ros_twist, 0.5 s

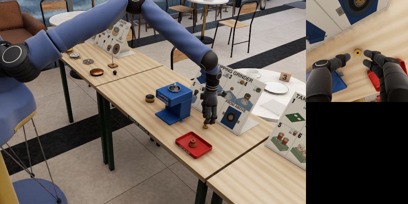R 479 -998 847, 0 0 -100, -88 -47 0, 36, tips 0 -30 177, 15 28 178, -15 29 178. Base. Camera -725 -1130 1683, 79 29 -53, 36 -93 2

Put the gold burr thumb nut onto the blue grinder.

twist: {linear: {x: -0.001, y: 0.000, z: -0.083}, angular: {x: 0.00, y: 0.00, z: 0.00}}
gripper: {position: 0.036}
thumb: {thumb_x: 0.000, thumb_y: 0.000, thumb_z: 0.000}
index: {index_x: 0.000, index_y: 0.000, index_z: 0.000}
middle: {middle_x: 0.000, middle_y: 0.000, middle_z: 0.000}
cmd_vel: {linear: {x: 0.000, y: 0.000}, angular: {z: 0.000}}
